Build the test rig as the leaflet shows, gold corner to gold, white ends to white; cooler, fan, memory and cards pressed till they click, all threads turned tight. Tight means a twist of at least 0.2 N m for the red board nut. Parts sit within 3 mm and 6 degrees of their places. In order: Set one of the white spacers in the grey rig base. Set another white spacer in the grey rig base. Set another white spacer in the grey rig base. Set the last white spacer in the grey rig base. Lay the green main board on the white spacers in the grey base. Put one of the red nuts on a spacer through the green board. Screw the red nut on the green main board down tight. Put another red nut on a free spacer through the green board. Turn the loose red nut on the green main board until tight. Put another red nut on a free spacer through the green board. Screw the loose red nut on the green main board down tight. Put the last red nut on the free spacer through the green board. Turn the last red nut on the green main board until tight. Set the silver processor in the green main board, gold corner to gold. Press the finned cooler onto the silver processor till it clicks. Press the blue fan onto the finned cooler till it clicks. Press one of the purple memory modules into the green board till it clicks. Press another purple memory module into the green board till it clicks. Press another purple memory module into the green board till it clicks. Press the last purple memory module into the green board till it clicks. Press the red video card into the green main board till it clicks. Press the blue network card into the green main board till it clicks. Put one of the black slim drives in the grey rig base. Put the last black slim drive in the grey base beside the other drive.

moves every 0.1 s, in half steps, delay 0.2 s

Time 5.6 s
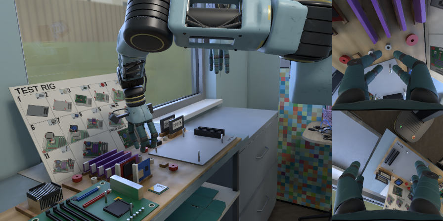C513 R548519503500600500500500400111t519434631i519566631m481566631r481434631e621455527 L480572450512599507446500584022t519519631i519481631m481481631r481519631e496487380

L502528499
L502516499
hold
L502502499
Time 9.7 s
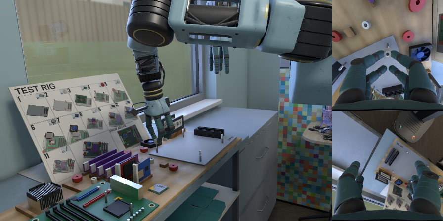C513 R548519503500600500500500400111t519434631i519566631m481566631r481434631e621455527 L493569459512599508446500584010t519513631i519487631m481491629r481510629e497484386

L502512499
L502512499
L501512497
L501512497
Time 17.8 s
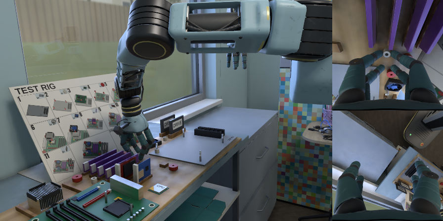C513 R573519540500600500500500400111t519434631i519566631m481566631r481434631e648477536 L475578452506599512411500546012t519512631i519484631m481488631r481513630e496490382

Li500505499
hold
Li500506499
Li500506499
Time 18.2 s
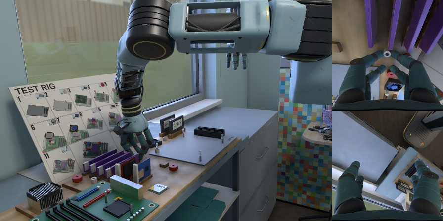C513 R573519540500600500500500400111t519434631i519566631m481566631r481434631e648477536 L475578452506599512411500546013t519513631i519484632m481488631r481513631e496490382

Li500507499
L499500498500500500500
Lt500500499i500508498
Lt500499499
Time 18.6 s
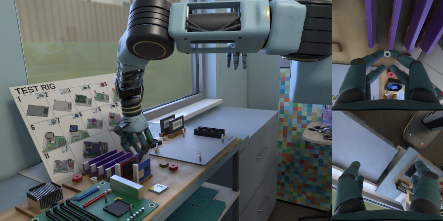C513 R573519540500600500500500400111t519434631i519566631m481566631r481434631e648477536 L475578452506599512411500546012t519514632i519486632m481488631r481513631e496490382

hold
hold
L501498497i500506498
Lt500497499
hold
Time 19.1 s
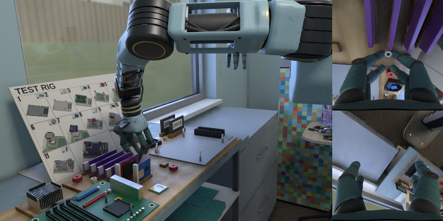C513 R573519540500600500500500400111t519434631i519566631m481566631r481434631e648477536 L474578452506599512411500546011t519515631i519488632m481488631r481513631e496490382

hold
Lt500504499i500497498m500493500r500507500
Lt500505499i500496498
Lt500505499i500495498
Lt500503500i500495500
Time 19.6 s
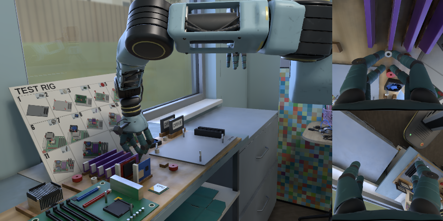C513 R573519540500600500500500400111t519434631i519566631m481566631r481434631e648477536 L474578452506599512411500546013t519516631i519487631m481485631r481515631e496490382

Lt500501501i500496501r500501500
Lm500499500
hold
hold
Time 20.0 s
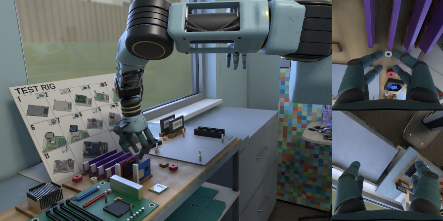C513 R573519540500600500500500400111t519434631i519566631m481566631r481434631e648477536 L474578452506599512411500546022t519520631i519481631m481481631r481520631e496490382

L501484497
L501468497
L504458498
L504458498501502497500
L504470498
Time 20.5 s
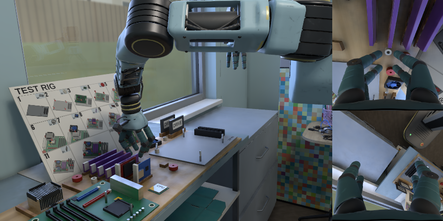C513 R573519540500600500500500400111t519434631i519566631m481566631r481434631e648477536 L475574452506599512411500546023t519520631i519481631m481480631r481520631e496488380

R501498497
L501494497500500500500
hold
hold
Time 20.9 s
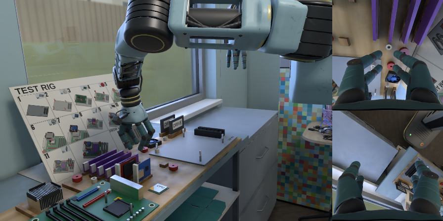C513 R573519540500600500500500400111t519434631i519566631m481566631r481434631e648477536 L475571453507599512411501546023t519520631i519481631m481480631r481520631e496486380

hold
L499508498
L499516498
L499530498
L497536499501500502500
L499534498
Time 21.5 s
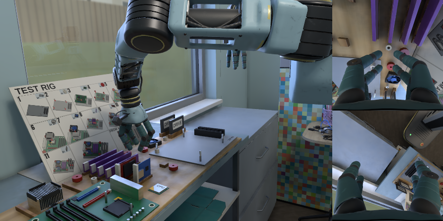C513 R573519540500600500500500400111t519434631i519566631m481566631r481434631e648477536 L475573453507599512411501546023t519520631i519481631m481480631r481520631e496488380

L502528499
L501516497
hold
hold
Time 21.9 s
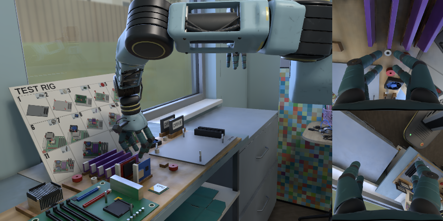C513 R573519540500600500500500400111t519434631i519566631m481566631r481434631e648477536 L474578453506599512411500546023t519520631i519481631m481480631r481520631e496490381

Lt500495500i500504500m500505500r500495500
hold
Lt500494500r500495500
Lt500497499m500502500r500498500
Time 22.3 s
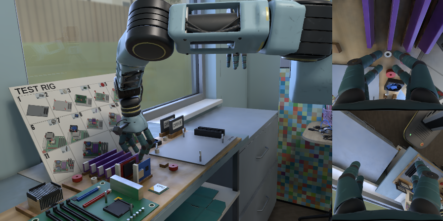C513 R573519540500600500500500400111t519434631i519566631m481566631r481434631e648477536 L474578453506599512411499546019t518518632i519483631m481483631r481517631e496490381

Lt500495498i500505499m500505498r500495498
Lt500494498i500506498m500507498r500493498
Lr500494498
Lt500497499i500504499m500503499r500497499
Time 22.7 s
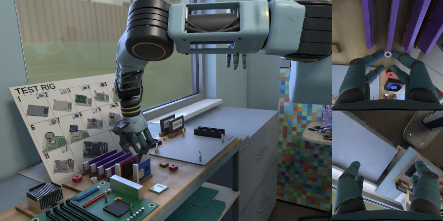C513 R573519540500600500500500400111t519434631i519566631m481566631r481434631e648477536 L474579452506599512411500546012t518514630i519486630m481488630r481512630e496490381

hold
Li500505499m500501500r500499500
hold
hold
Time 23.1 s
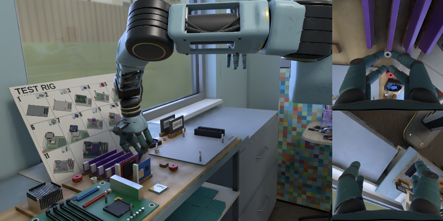C513 R573519540500600500500500400111t519434631i519566631m481566631r481434631e648477536 L474579452506599512411500546011t518513630i519487630m481491629r481509629e496490381

L502486499t500497499
L502466499t500496499i500505498r500499500
L504434500500502500500m500501500
L516412502500504500500
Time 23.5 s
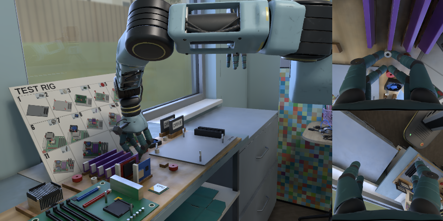C513 R573519540500600500500500400111t519434631i519566631m481566631r481434631e648477536 L474577453506599512411500546011t518513630i519487631m481492629r481508629e496489381

L548418512500510500500
L581438523500518500500
L608464531499524498500e508468518
L621482536499528498500
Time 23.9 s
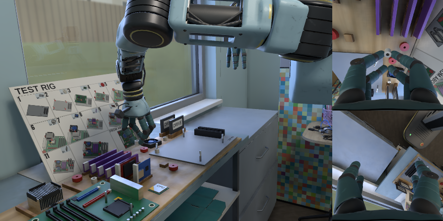C513 R573519540500600500500500400111t519434631i519566631m481566631r481434631e648477536 L480564454506599512414499550010t518513630i519487631m481492629r481508629e496483379

L626494537499530498500
L628498536500530500500
L628500536502530499500
L628500536502528499500
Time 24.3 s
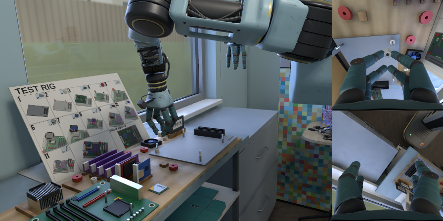C513 R573519540500600500500500400111t519434631i519566631m481566631r481434631e648477536 L500562461508599510423500564010t518513630i519487631m481492629r481508629e498479384

L628500536501528497500
L628500536499528498500
L628498536499528498500
L628500536499530498500
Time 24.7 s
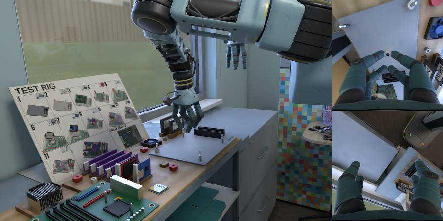C513 R573519540500600500500500400111t519434631i519566631m481566631r481434631e648477536 L521562467510599509434500575010t518513630i519487631m481492629r481508629e500477393

L623500536502528499500e537496578
L615504532502526499500
L592508524502520499500
L565512516501516497500
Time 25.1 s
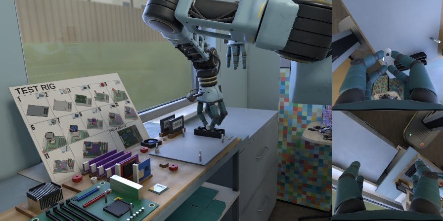C513 R573519540500600500500500400111t519434631i519566631m481566631r481434631e648477536 L542562474511599507447500585010t518513630i519487631m481492629r481508629e506477406

L536508509
L516504502
hold
L503500497
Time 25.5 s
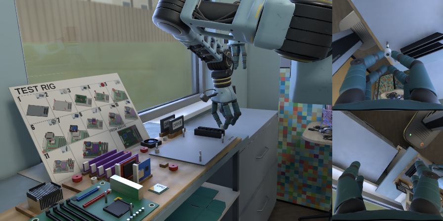C513 R573519540500600500500500400111t519434631i519566631m481566631r481434631e648477536 L550564476512599506453500588010t518513630i519487631m481492629r481508629e509478412

hold
hold
L499502498
L498504496
L498508494
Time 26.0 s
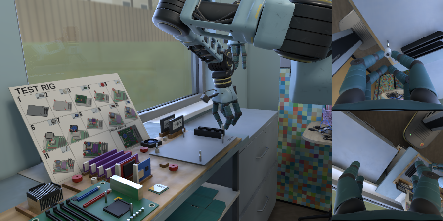C513 R573519540500600500500500400111t519434631i519566631m481566631r481434631e648477536 L551564476513599507453500588010t518513630i519487631m481492629r481508629e509478412

L498510494
L498512494
L498512496
L498514496
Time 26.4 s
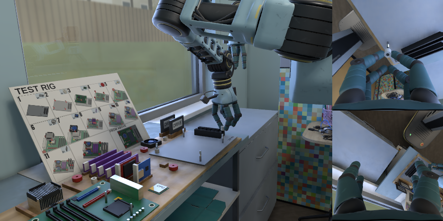C513 R573519540500600500500500400111t519434631i519566631m481566631r481434631e648477536 L550566476513599507453500588010t518513630i519487631m481492629r481508629e509479412

L500514496
L500514496
L501514497
L501512497i500506498
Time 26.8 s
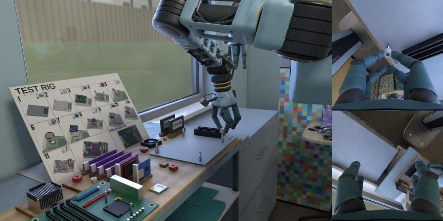C513 R573519540500600500500500400111t519434631i519566631m481566631r481434631e648477536 L550568475513599507453500588010t518513630i519487631m481492629r481508629e509480412

L501512497
L499512498
L499514498
L499514498
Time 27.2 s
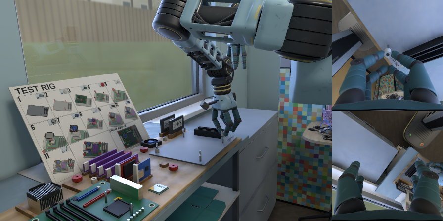C513 R573519540500600500500500400111t519434631i519566631m481566631r481434631e648477536 L550570475513599507453500588010t518513630i519487631m481492629r481508629e509481413

L501514497
L501514497
L501514497
L501514497
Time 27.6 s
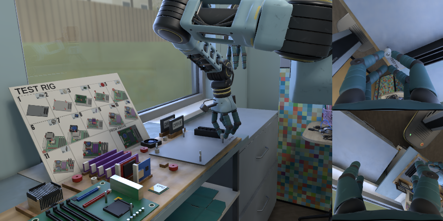C513 R573519540500600500500500400111t519434631i519566631m481566631r481434631e648477536 L550573475513599507453500588010t518513630i519487631m481492629r481508629e509483413

L501512497
L501512497
L501512497
L501510497
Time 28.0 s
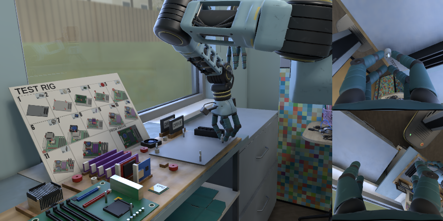C513 R573519540500600500500500400111t519434631i519566631m481566631r481434631e648477536 L550575475513599507453500588010t518513630i519487631m481492629r481508629e509484414

hold
hold
hold
hold
